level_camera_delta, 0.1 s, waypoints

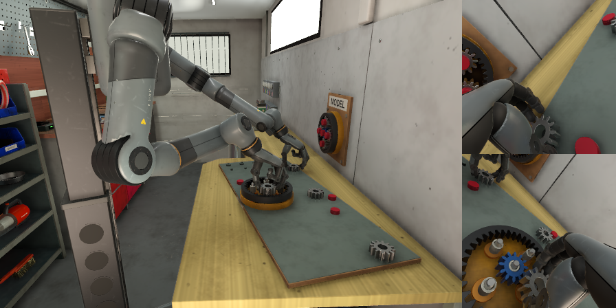R 112 350 798, 0 100 -1, 97 0 23, 40, tips 18 17 123, 26 73 124, 6 76 125, -14 43 56. L 263 389 1099, 0 100 0, -97 0 26, 50, tips 17 -12 124, 27 -82 125, 6 -77 124, -13 -40 66. Base. Camera 1278, 0 29 96, 100 2 0

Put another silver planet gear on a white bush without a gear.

R500500500500500500485t502519496i499491498m500490497r500499500 L500500500500499500503t500501499i500499500m500495500r500500500 B500500501
